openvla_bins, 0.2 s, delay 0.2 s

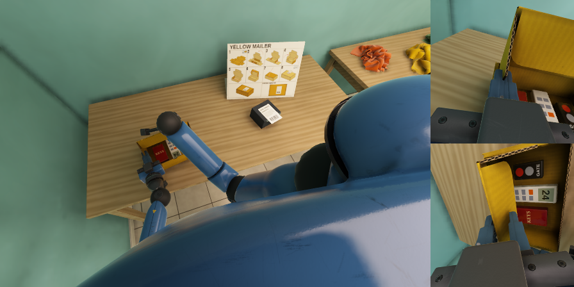R -196 -56 764, -23 3 97, 40 92 6, 23. L -314 51 787, -47 -71 53, 88 -43 21, 2. Base. Camera 831, 0 -48 -88

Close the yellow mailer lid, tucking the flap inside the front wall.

128 128 128 128 128 128 29 128 128 128 128 128 128 0 128 128 128
